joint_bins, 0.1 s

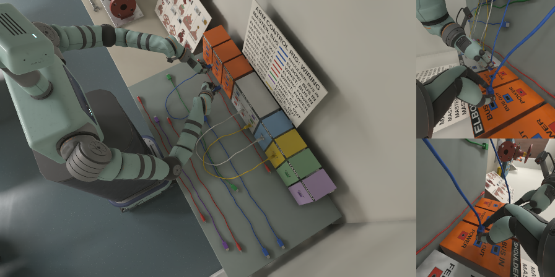R joints 38 23 -40 79 55 -38 -61, 588 -49 917, 78 0 -63, -1 100 0, 5, tips 11 26 105, 13 50 107, 5 38 53. L joints 43 27 -42 86 54 -48 -44, 588 45 964, 75 4 -66, -3 100 3, 5, tips 12 -27 104, 13 -51 105, 5 -37 53. Torso joints 344. Base. Camera 244 -581 2058, 16 28 -95, 88 -48 1

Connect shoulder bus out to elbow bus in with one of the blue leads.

130 128 127 124 130 131 125 0 128 128 128 128 128 128 128 128 128 129 127 128 125 129 129 126 0 128 128 128 128 128 128 128 128 128 128 128 128 128
